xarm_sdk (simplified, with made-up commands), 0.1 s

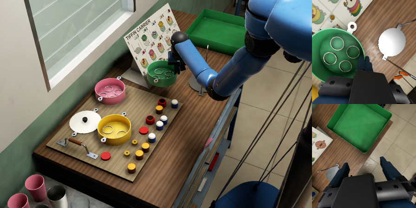R 548 -386 1149, 40 -15 -91, -34 -94 0, 94. L 596 93 997, 19 -16 -97, -63 -78 0, 4. Base. Camera -475 1077 2122, 57 -46 -68, -62 -78 0
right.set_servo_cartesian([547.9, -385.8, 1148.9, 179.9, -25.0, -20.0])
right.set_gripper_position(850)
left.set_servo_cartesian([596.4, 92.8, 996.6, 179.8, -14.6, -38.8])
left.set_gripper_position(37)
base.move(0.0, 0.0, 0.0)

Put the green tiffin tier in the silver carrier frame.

right.set_servo_cartesian([547.4, -386.1, 1149.0, 180.0, -25.0, -20.0])
left.set_servo_cartesian([599.0, 39.6, 1013.4, 179.8, -14.6, -36.8])
left.set_gripper_position(0)
